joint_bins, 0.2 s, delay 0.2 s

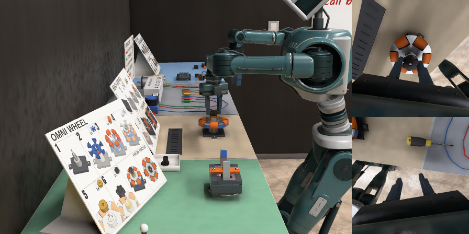R joints 102 85 -94 124 95 -95 9, 340 -366 1020, 0 1 -100, 49 -87 -1, 44. L joints 90 -2 -96 80 -90 84 -161, 421 -94 946, 0 0 -100, -89 -46 0, 37. Torso joints 415. Base. Camera 258 1963 1454, 15 -96 -25, -99 -15 -2

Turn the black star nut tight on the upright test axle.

128 128 128 128 128 128 128 102 128 128 128 128 128 128 128 117 128 128 128 128
